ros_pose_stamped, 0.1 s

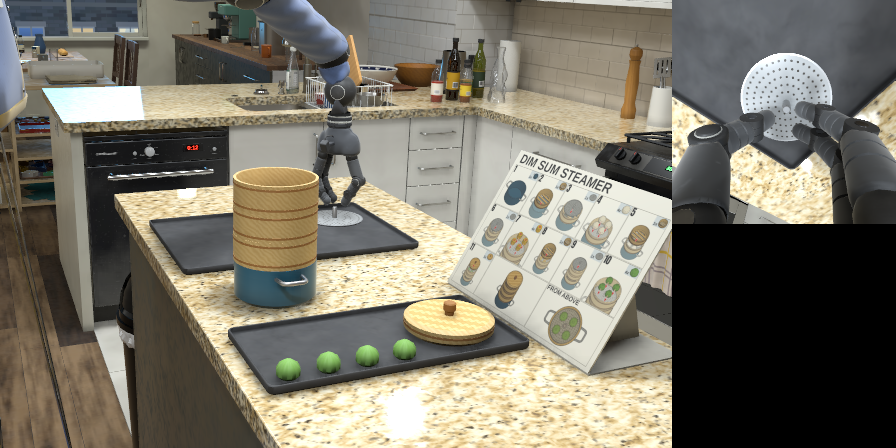R 875 207 59, 1 -1 -100, -75 66 -1, 22, tips 0 -23 176, 15 22 178, -15 22 178. Base. Camera 501 -1705 583, 18 94 -29, 98 -18 3
pose: {position: {x: 0.8746, y: 0.2074, z: 0.0594}, orientation: {x: -0.412, y: 0.911, z: -0.004, w: 0.001}}
gripper: {position: 0.0221}
thumb: {thumb_x: 0.0000, thumb_y: -0.0226, thumb_z: 0.1765}
index: {index_x: 0.0152, index_y: 0.0222, index_z: 0.1775}
middle: {middle_x: -0.0152, middle_y: 0.0218, middle_z: 0.1777}
base: {forward: 0.0000, left: 0.0000, turn_left: 0.000}

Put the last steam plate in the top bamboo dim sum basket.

pose: {position: {x: 0.8746, y: 0.2077, z: 0.0408}, orientation: {x: -0.412, y: 0.911, z: -0.004, w: 0.001}}
gripper: {position: 0.0197}
thumb: {thumb_x: 0.0000, thumb_y: -0.0206, thumb_z: 0.1760}
index: {index_x: 0.0152, index_y: 0.0213, index_z: 0.1775}
middle: {middle_x: -0.0152, middle_y: 0.0209, middle_z: 0.1777}
